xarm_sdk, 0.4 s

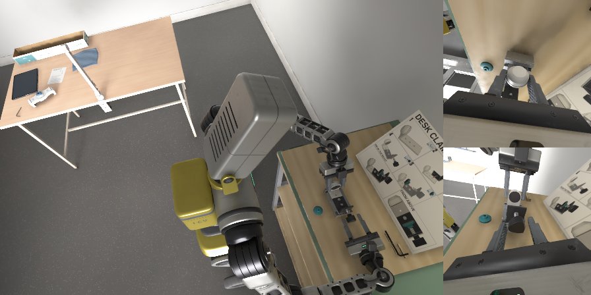R 451 -140 74, 6 97 -24, 92 4 39, 44. L 446 -2 77, 2 -42 -91, 100 4 0, 44. Base. Camera 42 -331 1106, 0 52 -86, 97 -20 -11
right.set_servo_cartesian([450.8, -139.6, 73.8, 121.8, -62.7, 147.3])
right.set_gripper_position(342)
left.set_servo_cartesian([446.0, -2.1, 77.4, 179.9, 24.9, 92.1])
left.set_gripper_position(337)
base.move(0.0, 0.0, 0.0)

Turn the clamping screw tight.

right.set_servo_cartesian([450.1, -138.9, 72.3, 96.3, -20.9, 165.6])
right.set_gripper_position(33)
left.set_servo_cartesian([446.0, -2.2, 77.7, 180.1, 24.8, 92.2])
left.set_gripper_position(257)
base.move(0.2, 0.0, 0.0)
